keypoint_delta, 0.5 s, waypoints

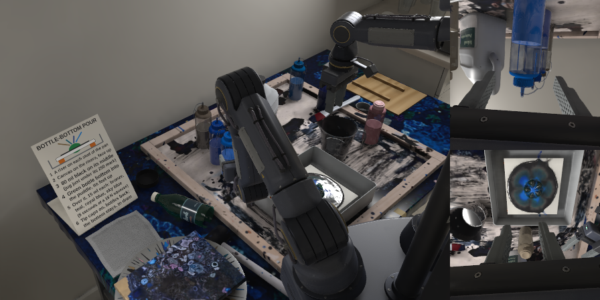R 299 705 1029, 0 100 0, -70 0 -72, 36. L 32 922 1061, -19 31 93, -98 0 -20, 78. Base. Camera 1854, 0 64 76, 100 0 0

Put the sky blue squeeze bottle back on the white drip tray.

R524499415529501532468500468 L516411443501499500501499500 B500500500
